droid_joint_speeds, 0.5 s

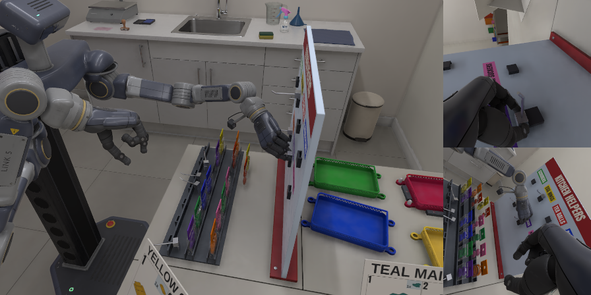R joints 63 95 -30 93 105 -101 -18, 426 -262 391, 29 0 -96, 55 82 17, 15, tips 15 25 125, 15 67 126, 6 43 75, -10 40 66, -21 39 59. L joints 9 81 -52 46 74 -49 -86, 769 9 229, 81 0 -59, 1 100 1, 8, tips 16 -31 125, 15 -63 126, 6 -45 64, -10 -42 57, -22 -41 52. Torso joints 451. Base. Camera 705 -726 788, -15 78 -60, 98 18 0

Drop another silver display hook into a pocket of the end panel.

[0.00, 0.00, 0.00, 0.00, 0.00, 0.00, 0.00, 0.84, 0.000, 0.000, 0.000, 0.000, 0.000, 0.000, 0.000, 0.000, 0.000, 0.000, 0.000, 0.000, 0.000, 0.000, 0.000, 0.00, 0.00, 0.00, 0.00, 0.00, 0.00, 0.00, 0.83, -0.001, 0.010, 0.000, -0.002, -0.010, -0.001, 0.000, 0.000, 0.000, 0.000, 0.000, 0.000, 0.000, 0.000, 0.000, 0.000, 0.000, 0.000, 0.000]
